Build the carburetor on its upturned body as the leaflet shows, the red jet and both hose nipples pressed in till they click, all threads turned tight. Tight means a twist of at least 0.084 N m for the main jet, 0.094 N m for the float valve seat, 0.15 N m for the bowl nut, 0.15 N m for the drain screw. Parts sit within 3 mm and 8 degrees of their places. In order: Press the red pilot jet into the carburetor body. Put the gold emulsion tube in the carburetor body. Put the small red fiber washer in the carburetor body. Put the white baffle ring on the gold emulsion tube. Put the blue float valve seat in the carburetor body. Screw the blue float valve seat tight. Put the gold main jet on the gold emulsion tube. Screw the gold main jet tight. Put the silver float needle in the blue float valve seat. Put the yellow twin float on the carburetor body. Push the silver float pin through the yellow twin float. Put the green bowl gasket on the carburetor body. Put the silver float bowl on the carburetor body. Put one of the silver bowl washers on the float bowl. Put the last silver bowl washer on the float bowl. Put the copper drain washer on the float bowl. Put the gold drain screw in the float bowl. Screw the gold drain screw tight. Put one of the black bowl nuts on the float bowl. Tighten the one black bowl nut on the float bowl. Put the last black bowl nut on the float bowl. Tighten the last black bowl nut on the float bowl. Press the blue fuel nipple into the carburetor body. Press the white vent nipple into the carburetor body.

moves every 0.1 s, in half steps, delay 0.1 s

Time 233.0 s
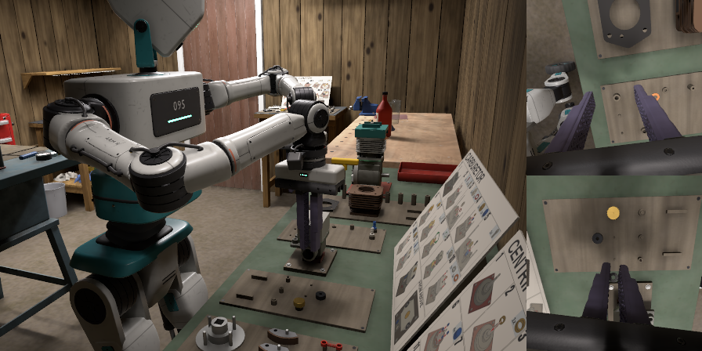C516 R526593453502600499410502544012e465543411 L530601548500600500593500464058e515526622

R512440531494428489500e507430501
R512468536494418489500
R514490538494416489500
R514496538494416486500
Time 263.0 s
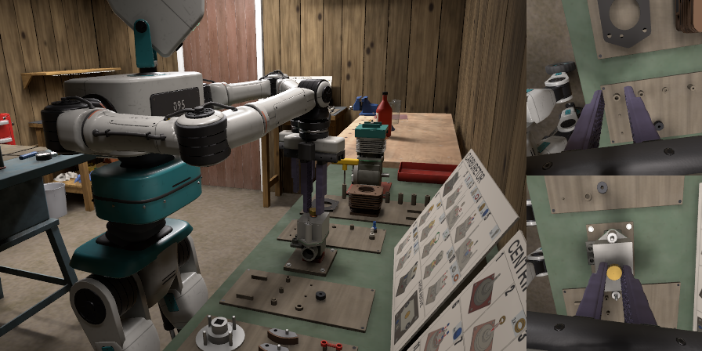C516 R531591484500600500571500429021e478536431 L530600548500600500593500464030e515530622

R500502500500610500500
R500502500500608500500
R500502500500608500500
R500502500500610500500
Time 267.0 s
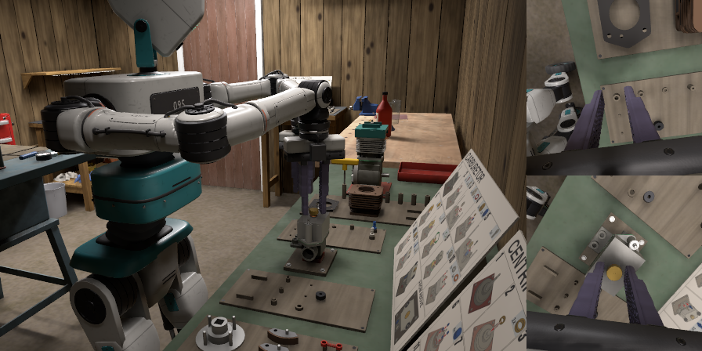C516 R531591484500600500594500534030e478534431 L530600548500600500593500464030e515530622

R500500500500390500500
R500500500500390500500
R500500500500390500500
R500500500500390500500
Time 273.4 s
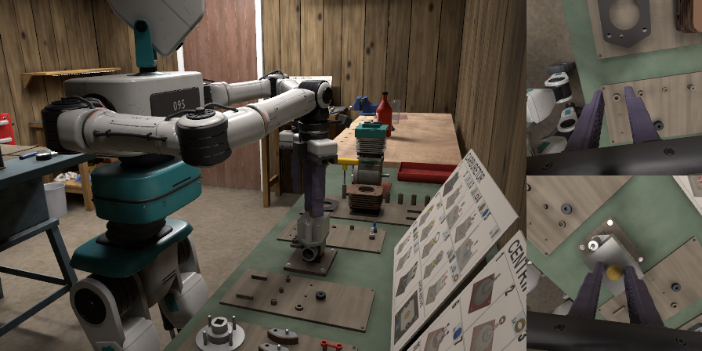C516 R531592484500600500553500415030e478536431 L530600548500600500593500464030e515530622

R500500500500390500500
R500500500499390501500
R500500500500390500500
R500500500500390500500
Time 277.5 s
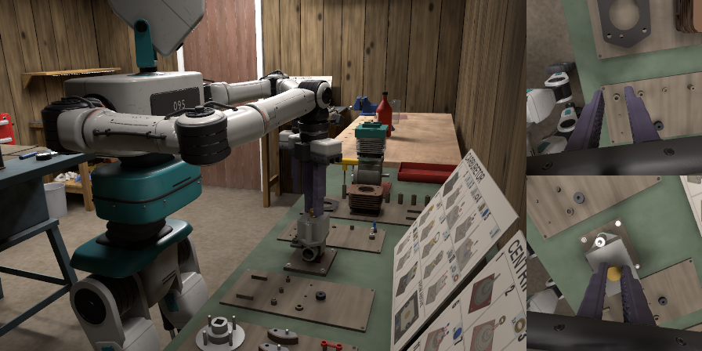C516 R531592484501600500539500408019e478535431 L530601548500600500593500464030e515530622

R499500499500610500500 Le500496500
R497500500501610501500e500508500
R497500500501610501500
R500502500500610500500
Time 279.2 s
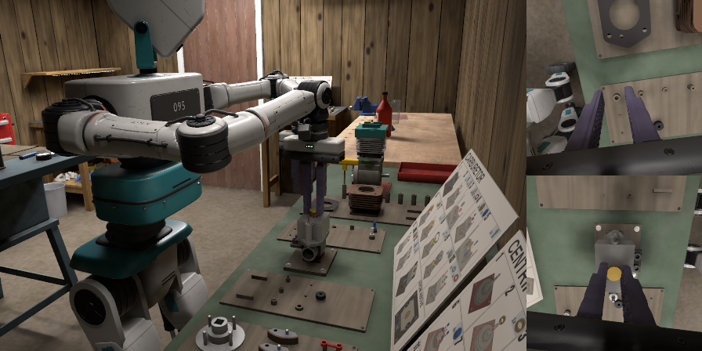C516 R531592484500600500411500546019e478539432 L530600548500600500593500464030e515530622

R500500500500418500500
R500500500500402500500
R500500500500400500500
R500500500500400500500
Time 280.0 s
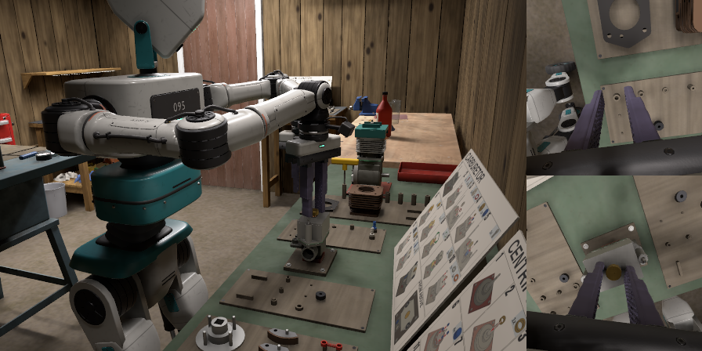C516 R531592484500600500435500424030e478536431 L530600548500600500593500464030e515530622

R500500500500400500500
R500500500500398500500
R500500500500398500500
R500500500500400500500
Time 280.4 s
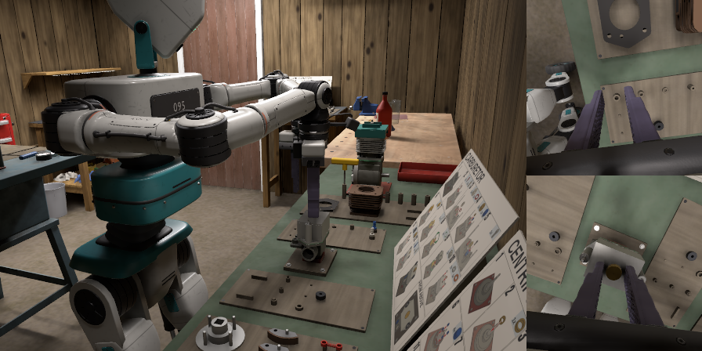C516 R531592484500600500506500400030e478536431 L530600548500600500593500464030e515530622

R500500500500400500500
R500500500500400500500
R500500500500400500500
R500500500500400500500
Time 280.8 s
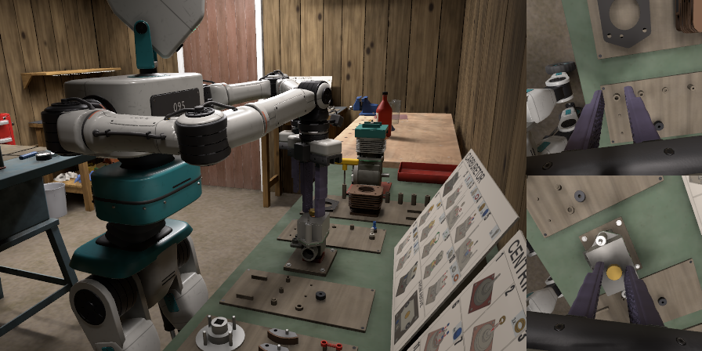C516 R531592484500600500573500432030e478535431 L530600548500600500593500464030e515530622

R500500500500398500500
R500500500500398500500
R500500500500400500500
R501500501500400500500
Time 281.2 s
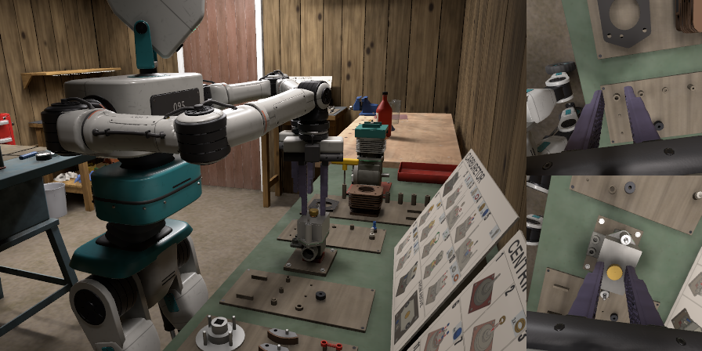C516 R531592484501600500600499501030e478534431 L530600548500600500593500464030e515530622

R501500501500406500483
R500500500500440500500
R499500499499478501500
hold
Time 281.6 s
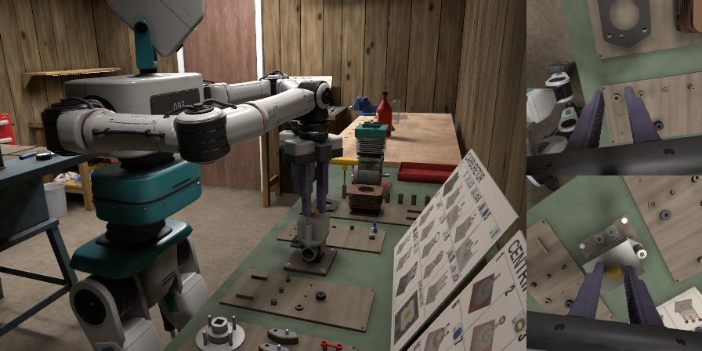C516 R531592484501600500585499553030e478534431 L530600548500600500593500464030e515530622

R500500500500500500500
R500500500
hold
hold
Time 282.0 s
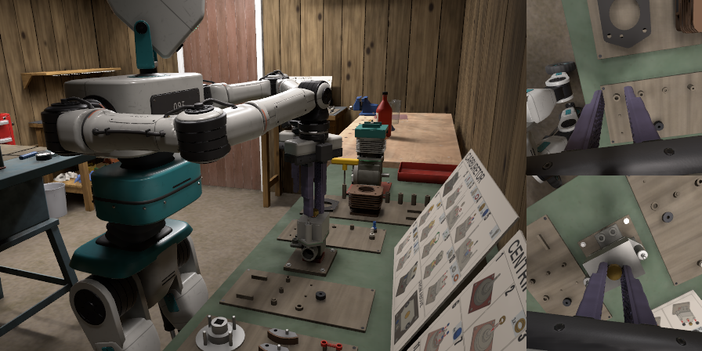C516 R531592484500600500584500554021e478534431 L530600548500600500593500464030e515530622

R500500500500500500490
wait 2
R500500500500546500500
R500500500500592500500
R500500500500608500500e500510500 Le501500499
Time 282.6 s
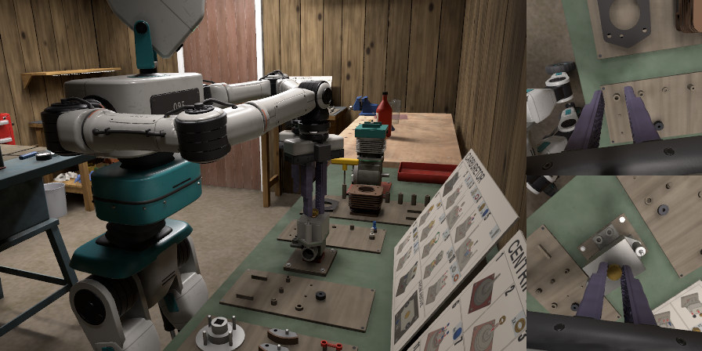C516 R531592484500600500597500523020e478534431 L530600548500600500593500464030e515530622

R500500500500608500500
R500500500500610500500
R500500500500610500500
R500500500500610500500
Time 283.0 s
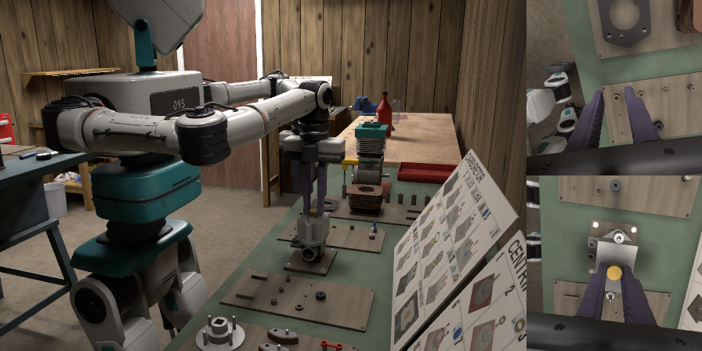C516 R531592484500600500583500444020e478536431 L530601548500600500593500464030e515530622

R500500500500610500500
R500500500500610500500
R500500500499610499500
R500500500499610499500
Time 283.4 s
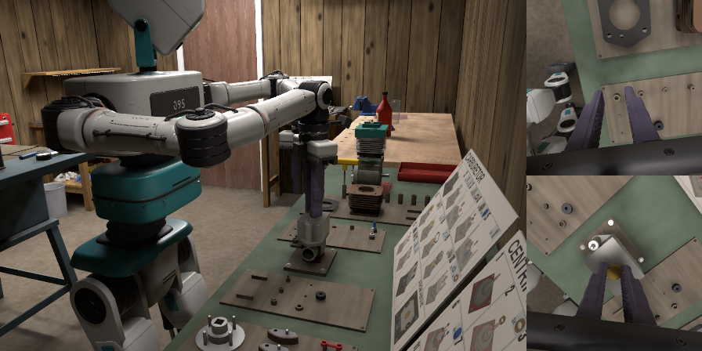C516 R531592484500600500515500401020e478536431 L530601548500600500593500464030e515530622

R501500499500610500500
R501500499500610500500
R501500499500602500500
R500500500500564500500
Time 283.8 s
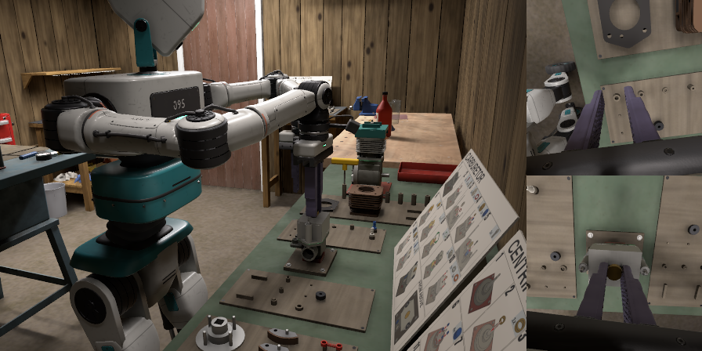C516 R531592484500600500440500420019e478537431 L530600548500600500593500464030e515530622

R500500500500526500500
hold
hold
R500500500500530500500
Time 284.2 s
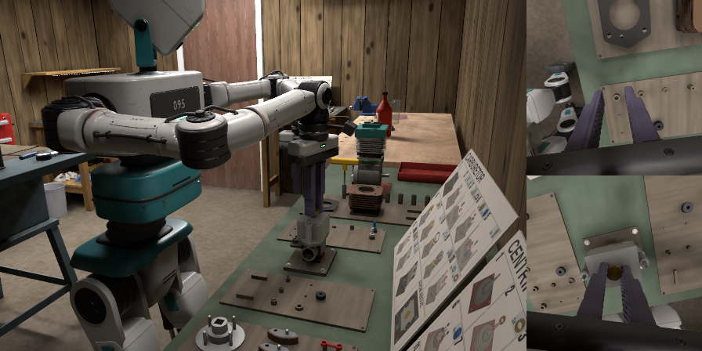C516 R531592484500600500432500427020e478537431 L530600548500600500593500464030e515530622

R500500500500552500500
R500500500500538500500
R500500500500516500500
hold
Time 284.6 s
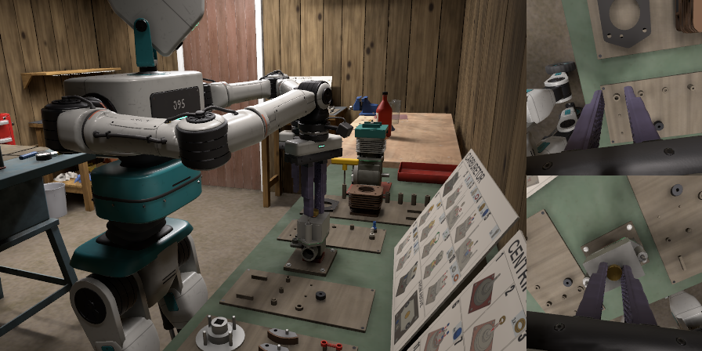C516 R531592484500600500416500446021e478537431 L530600548500600500593500464030e515530622

hold
R500500500500500500510
R500500500500500500509
hold
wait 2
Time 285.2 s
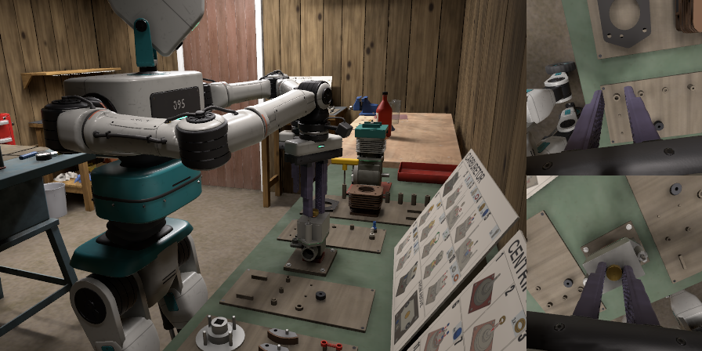C516 R531592484500600500416500446030e478537431 L530600548500600500593500464030e515530622

hold
R500480497500498500500
R500460492500490500500
R498466473500462500500e492466482 Le499500501
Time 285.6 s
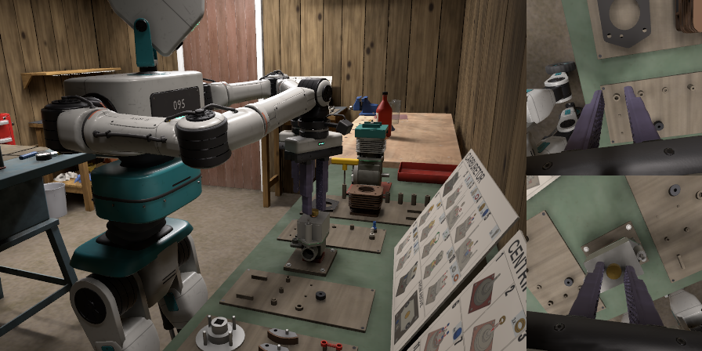C516 R531588483500600500418500443030e478535431 L530601548500600500593500464030e515530622

R499484455500432500500
R497492445500418500500
R497496442500414500500
R497500442499414501500
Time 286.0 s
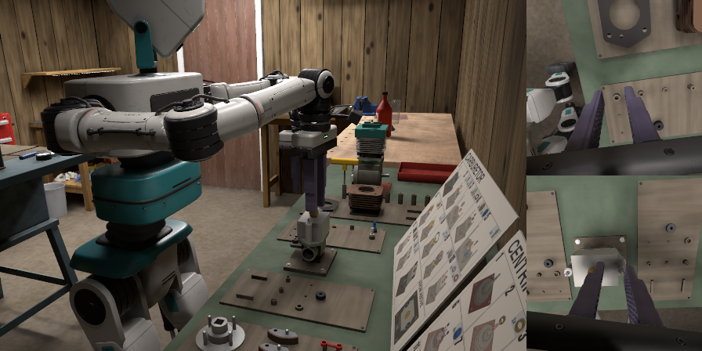C516 R530585472501600500461500408030e474532423 L530600548500600500593500464030e515530622

R498502443499414501500
R498502443500412500500
R497500442500412500500
R497500442500414500500
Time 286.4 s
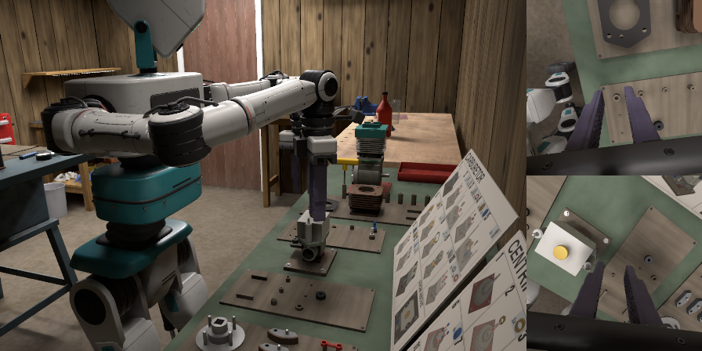C516 R530585459500600500526500403030e470532417 L530600548500600500593500464030e515530622

R498502443500414500500
R498510443500412500500
R498522443500414500500
R498548449500426500500
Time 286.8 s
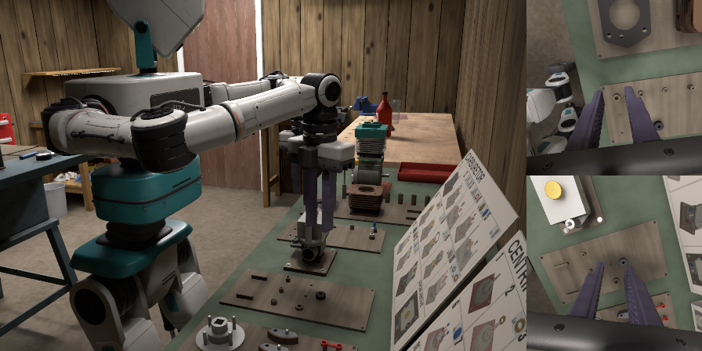C516 R530588447500600500579500439030e465533411 L530600548500600500593500464030e515530622

R499572460500440500500
R499586477500464500500
R500588492
R500572500
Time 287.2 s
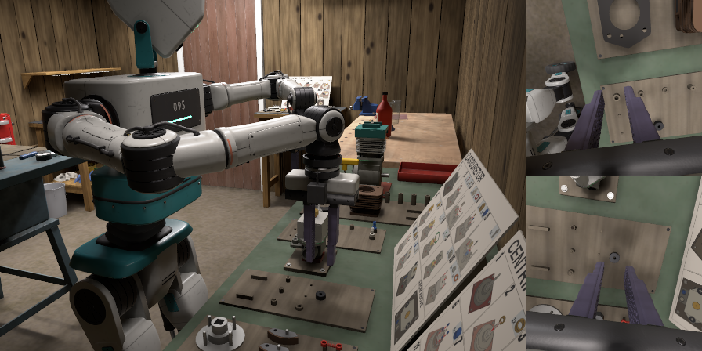C516 R530605441500600501593500464030e462541408 L530600548500600500593500464030e515530622

R499548501499500499500
R501522501
R500506500
hold
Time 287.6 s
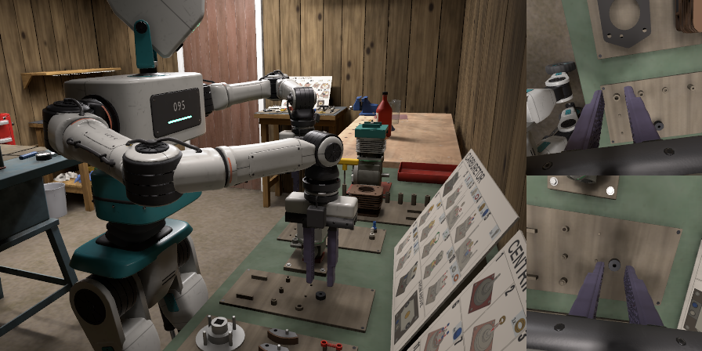C516 R529612441500600500593500464030e462544408 L530600548500600500593500464030e515530622

R500500500
R500502500
R500514500
R500526500
R500530500
R500528500
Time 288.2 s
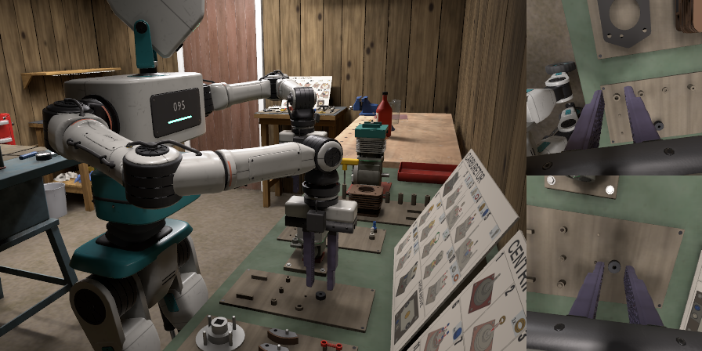C516 R530615441500600500593500464030e462547409 L530600548500600500593500464030e515530622

R500524500
R500518500
R500510500
hold
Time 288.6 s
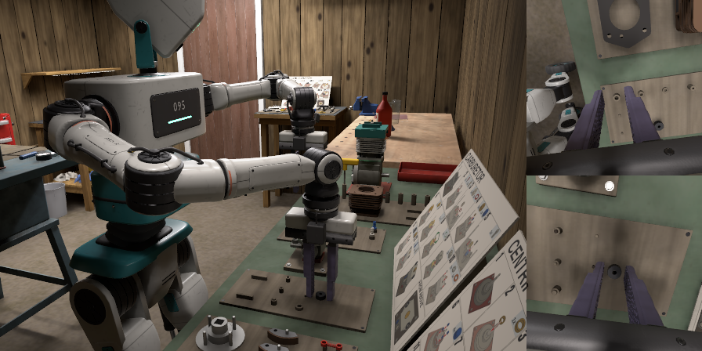C516 R530620441500600500593500464030e462548409 L530600548500600500593500464030e515530622

hold
R500500500500500500482
hold
hold
hold
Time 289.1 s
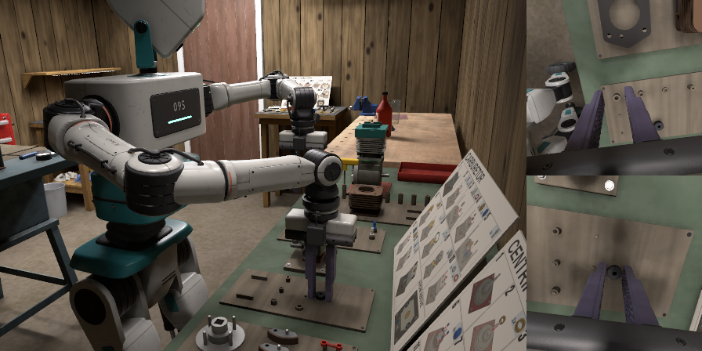C516 R529620441500600500593500464018e461548409 L530600548500600500593500464030e515530622

hold
hold
hold
R500498500500500500490
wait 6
R500480500
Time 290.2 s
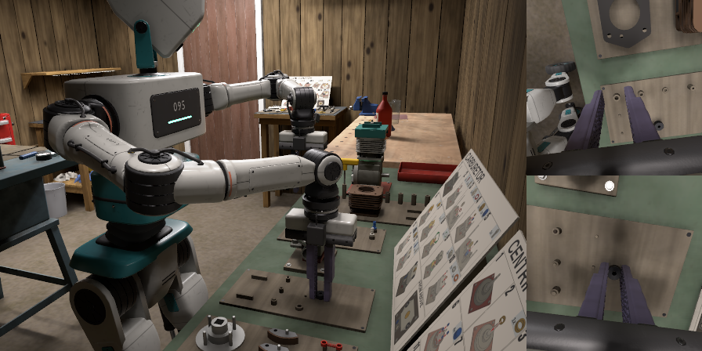C516 R529620441500600500593500464017e461548409 L530600548500600500593500464030e515530622

R500456500
R500432500
R500416500
R499404504499492501500
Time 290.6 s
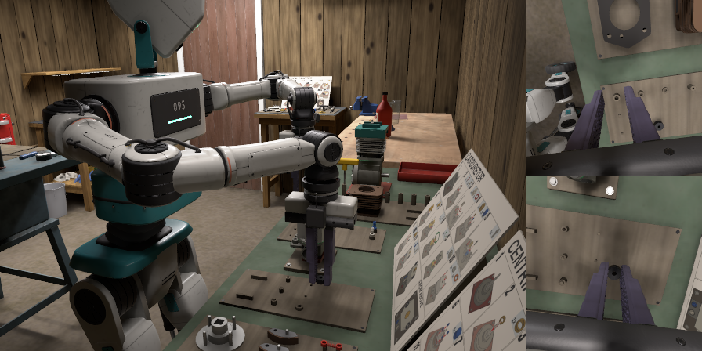C516 R530607441501600500593499464017e462542408 L530600548500600500593500464030e515530622

R498402511499480501500
R499410524501458501500
R498424534501436501500
R497450541500422500500
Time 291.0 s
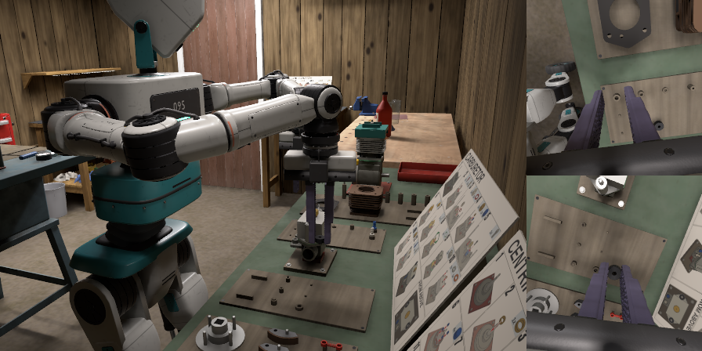C516 R529587446500600500600500494017e464533410 L530600548500600500593500464030e515530622

R496474545500418500500
R496490545499416501500
R496496545500416500500
R497498547500416500500
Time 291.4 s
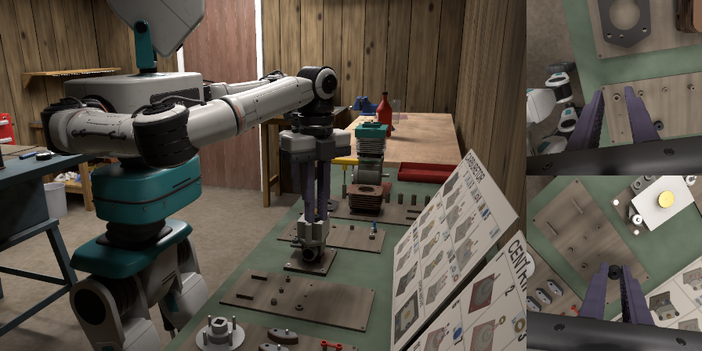C516 R528583456500600500584500554017e467531414 L530601548500600500593500464030e515530622

R497500547500416500500
R497500544500416500500
R497498544501418501500
R497496544500420500500
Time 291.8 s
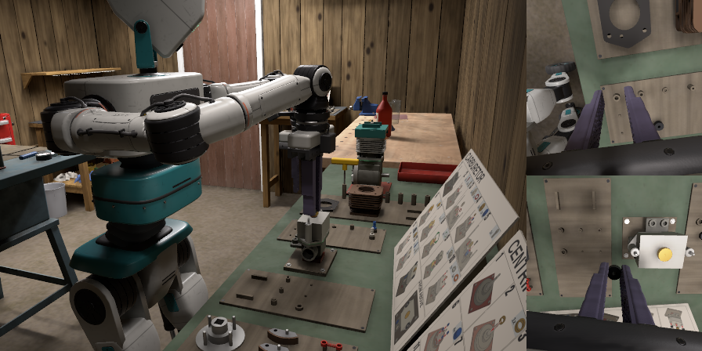C516 R527583466500600500536500593017e471531419 L530600548500600500593500464030e515530622

R497498541500426500500
R498498531500442500500
R499500518500462500500
R500500508501480499500
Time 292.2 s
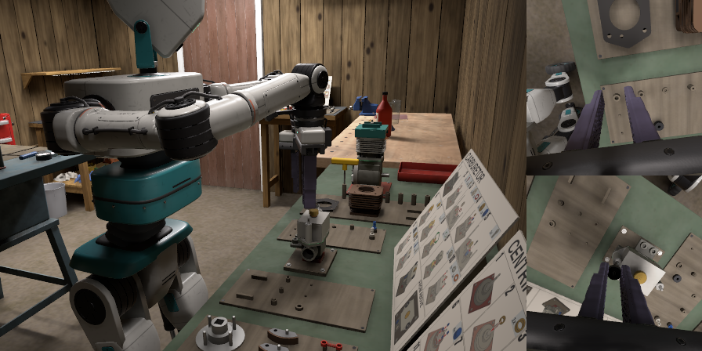C516 R527583473500600500492500600017e473530422 L530601548500600500593500464030e515530622

hold
hold
R499518501
R499536501
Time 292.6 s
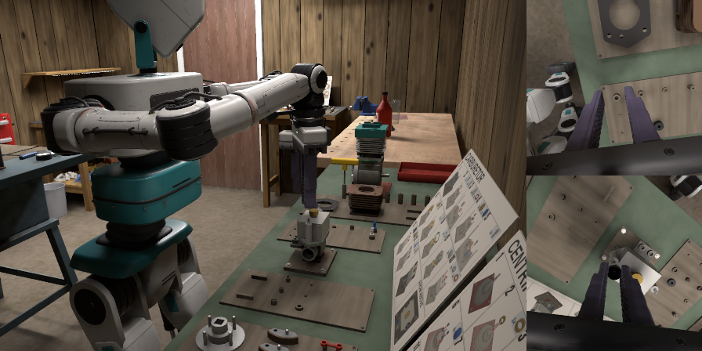C516 R527584473501600500489500599017e473531422 L530600548500600500593500464030e515530622

R499536499
R500526500
R500520500
R500516500
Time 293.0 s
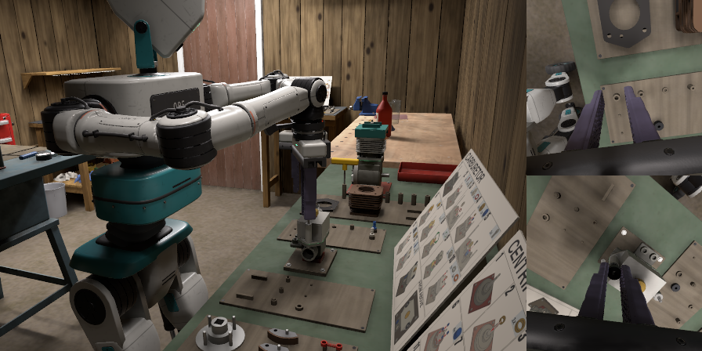C516 R527591473501600500489500599017e473535421 L530600548500600500593500464030e515530622

hold
R500502500
hold
hold
R500500500500544500500
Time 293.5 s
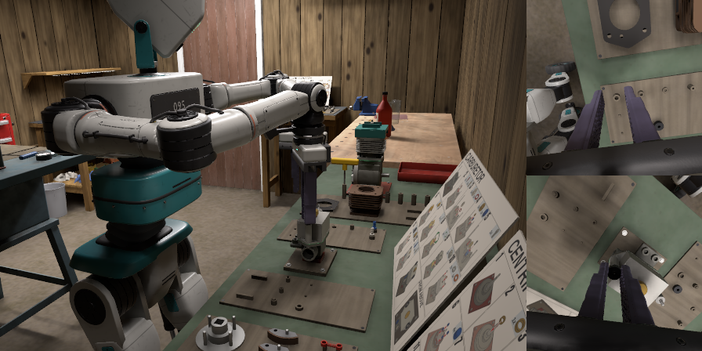C516 R527592473500600500490500599017e473535421 L530600548500600500593500464030e515530622

R500500500500590500500
R500500500500608500500
R500500500500608500500
R500500500500608500500
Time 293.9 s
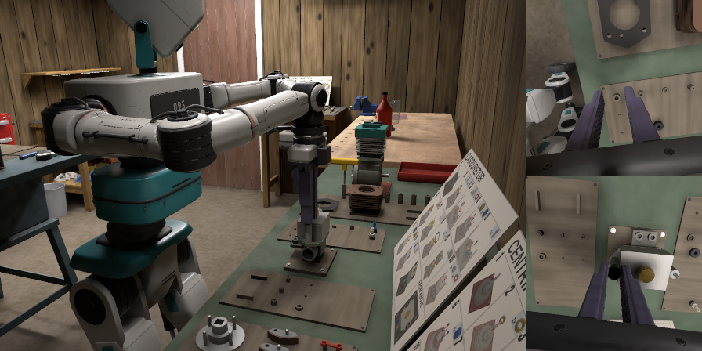C516 R527592473500600500559500581017e473535421 L530600548500600500593500464030e515530622

R500500500500608500500
R500500500500608500500
R500500500500608500500
R500500500500610500500
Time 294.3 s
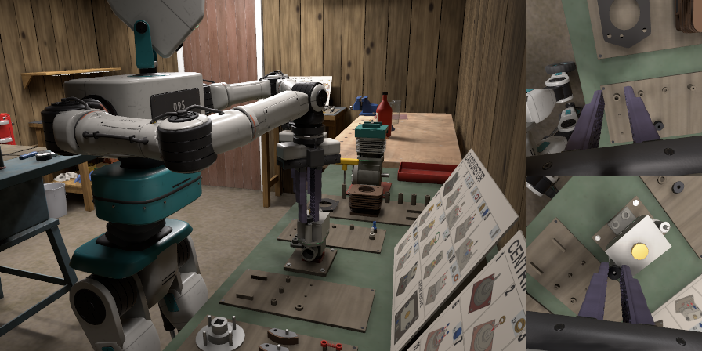C516 R527592473500600500599500512017e473536422 L530600548500600500593500464030e515530622

R500500500500610500500
R500500500500608500500
R500500500500608500500
R500500500500608500500
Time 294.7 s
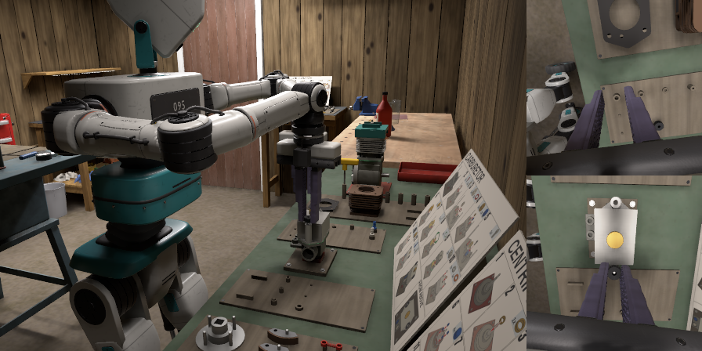C516 R527592473500600500576500436017e473536422 L530600548500600500593500464030e515530622

R500500500500608500500
R500500500500610500500
R500500500500610500500
R500500500500608500500
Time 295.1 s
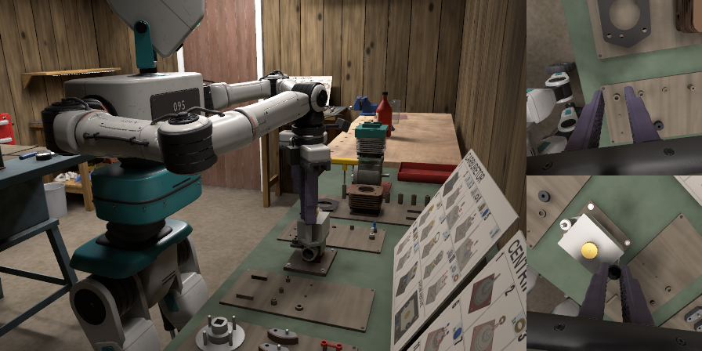C516 R527592473500600500505500400017e473536422 L530600548500600500593500464030e515530622

R500500500500608500500
R500500500500608500500
R500500500500608500500
R500500500500608500500
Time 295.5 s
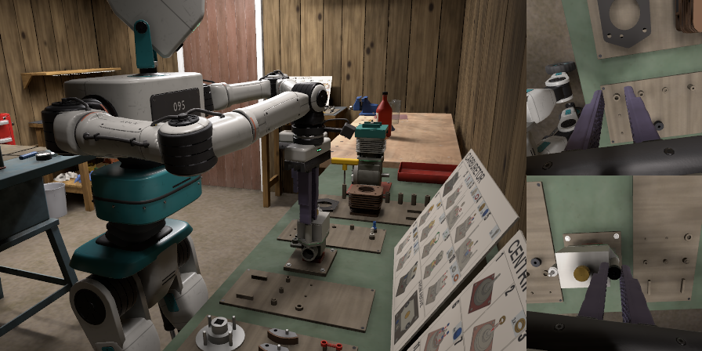C516 R527592473500600500431500428017e473537422 L530600548500600500593500464030e515530622

R500500500500610500500
R500500500500610500500
R500500500500608500500e500512503
R500500500500608500500
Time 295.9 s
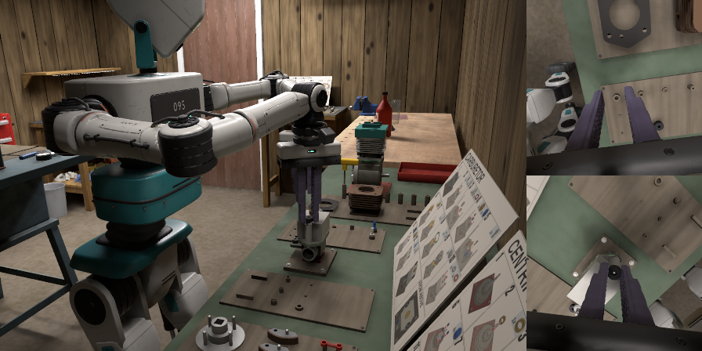C516 R527592473500600500400500502017e473538422 L530600548500600500593500464030e515530622

R500500500500602500500
R500500500500564500500
hold
hold
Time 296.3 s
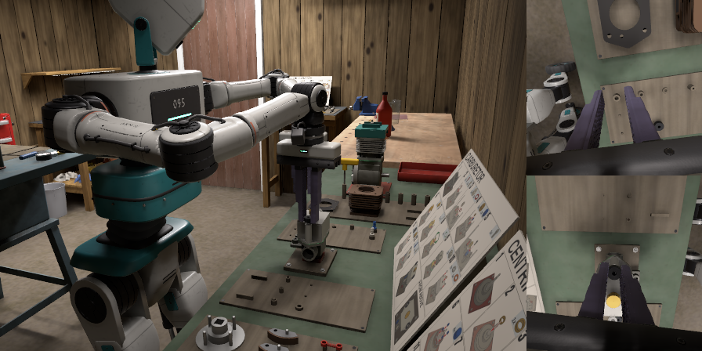C516 R527592473500600500412500548017e473539422 L530601548500600500593500464030e515529622

R500500500500500500500
R500500500500500500510
hold
R500500500500492500500
R500500500500452500500
R500500500500412500500
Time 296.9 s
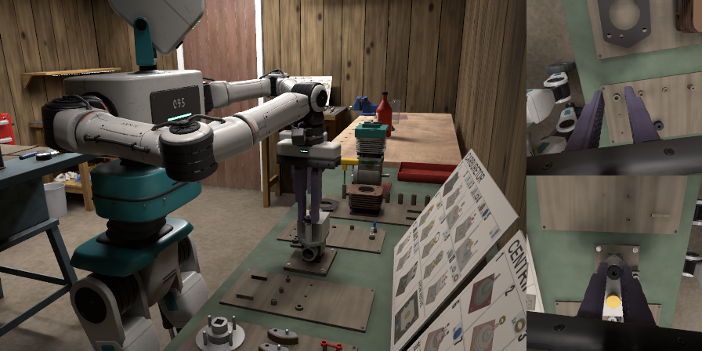C516 R527592473500600500406500535027e473539422 L530600548500600500593500464030e515529622

R500500500500394500500
R500500500500390500500
R500500500500390500500
R500500500500390500500
